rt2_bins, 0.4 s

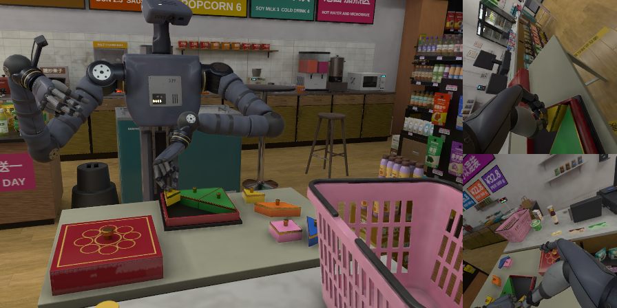R 480 -282 343, 7 86 -50, 99 -13 -9, 96, tips 15 -12 123, 23 106 124, 6 106 125, -10 40 66, -21 39 59. L 439 -44 77, 36 12 -93, -28 96 1, 5, tips 16 -34 124, 24 -54 125, 6 -55 125, -10 -43 56, -22 -42 51. Base. Camera 1569 -222 482, -92 31 -25, 32 95 2

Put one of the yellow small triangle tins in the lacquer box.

0 128 128 128 128 128 128 0 128 128 128 128 128 128 128 128 128 128 128 128 128 128 128 123 125 118 128 128 128 255 128 128 128 128 128 128 128 128 128 128 128 128 128 128 128 128 128 128
